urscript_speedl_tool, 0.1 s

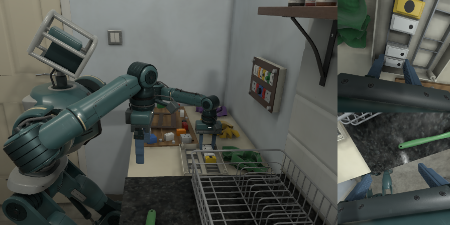R -64 368 678, 0 100 0, -6 0 -100, 110. L 183 583 1097, -1 100 1, -100 -1 -4, 43. Base. Camera 617, 1 36 93, 100 -2 0

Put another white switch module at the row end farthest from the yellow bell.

speedl(in_tool([0.000, 0.000, 0.000, 0.00, 0.00, 0.00]), a=5) # right
rq_move(0) # right
speedl(in_tool([0.002, 0.001, 0.005, 0.00, 0.00, 0.00]), a=5) # left
rq_move(178) # left
set_base([0.000, 0.000, 0.00])
